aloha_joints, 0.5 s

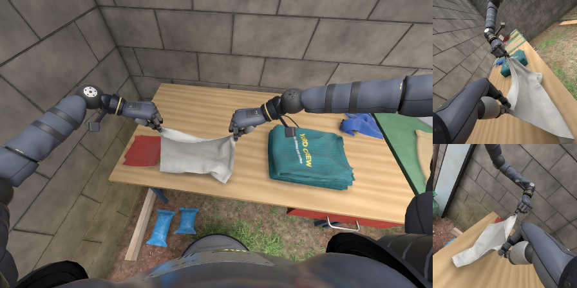R joints 99 50 -124 104 -27 28 99, 475 -103 1019, 2 28 -96, 9 96 28, 0, tips 5 46 122, 19 40 122, 6 45 63, -10 43 56, -22 42 51. L joints 54 48 -55 84 114 -68 -71, 541 174 1018, 5 -28 -96, 0 96 -28, 0, tips 10 -43 125, 19 -49 125, 6 -45 63, -10 -43 56, -22 -42 51. Torso joints 795. Base. Head -5 55. Camera 122 -6 1496, 57 -5 -82, -9 -100 0
[0.938, 0.838, -0.967, 1.470, 1.994, -1.179, -1.239, 0.00, 0.010, -0.043, 0.125, 0.019, -0.049, 0.125, 0.006, -0.045, 0.063, -0.010, -0.043, 0.056, -0.022, -0.042, 0.051, 1.733, 0.867, -2.170, 1.818, -0.471, 0.494, 1.728, 0.00, 0.005, 0.046, 0.122, 0.019, 0.040, 0.122, 0.006, 0.045, 0.063, -0.010, 0.043, 0.056, -0.022, 0.042, 0.051, 0.795, 0.000, 0.000, 0.000, -0.087, 0.960]

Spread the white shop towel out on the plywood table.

[0.946, 0.688, -0.984, 1.251, 1.901, -1.118, -1.341, 0.00, 0.016, -0.061, 0.118, 0.020, -0.033, 0.118, 0.006, -0.045, 0.063, -0.011, -0.043, 0.055, -0.022, -0.042, 0.050, 1.576, 0.762, -2.087, 1.530, -0.425, 0.611, 1.610, 0.00, 0.016, 0.058, 0.118, 0.020, 0.034, 0.118, 0.006, 0.045, 0.063, -0.011, 0.043, 0.056, -0.021, 0.041, 0.051, 0.795, 0.000, 0.000, 0.000, -0.085, 0.960]
